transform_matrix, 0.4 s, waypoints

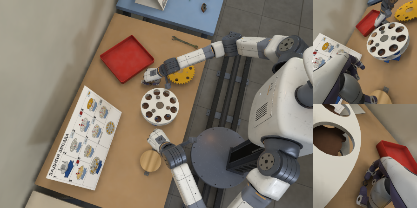R 610 -149 -4, 0 0 -100, 96 28 0, 9, tips 18 30 106, 18 62 107, 7 45 63, -10 43 56, -22 41 51. L 459 195 198, 0 0 -100, -76 65 0, 48, tips 15 -4 124, 15 -90 126, 6 -44 74, -10 -40 66, -21 -39 60. Base. Camera 446 436 1321, 7 -34 -94, -95 -30 4
right matrix: -0.284 0.959 -0.004 0.610 0.959 0.284 0.002 -0.149 0.003 -0.003 -1.000 -0.004; gripper: 0.009; thumb: 0.018 0.030 0.106; index: 0.018 0.062 0.107; middle: 0.007 0.045 0.063; ring: -0.010 0.043 0.056; little: -0.022 0.041 0.051
left matrix: -0.654 -0.757 0.000 0.459 -0.757 0.654 -0.004 0.195 0.004 -0.003 -1.000 0.198; gripper: 0.048; thumb: 0.015 -0.004 0.124; index: 0.015 -0.090 0.126; middle: 0.006 -0.044 0.074; ring: -0.010 -0.040 0.066; little: -0.021 -0.039 0.060
base: 0.000 0.000 0.000

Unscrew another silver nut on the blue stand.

right matrix: -0.284 0.959 -0.004 0.610 0.959 0.284 0.001 -0.149 0.002 -0.003 -1.000 0.020; thumb: 0.018 0.029 0.106; index: 0.018 0.063 0.108; middle: 0.007 0.044 0.068; ring: -0.010 0.043 0.059; little: -0.021 0.039 0.054
left matrix: -0.654 -0.757 0.000 0.459 -0.757 0.654 -0.004 0.195 0.003 -0.003 -1.000 0.198; gripper: 0.049; thumb: 0.015 -0.003 0.125; little: -0.021 -0.039 0.059
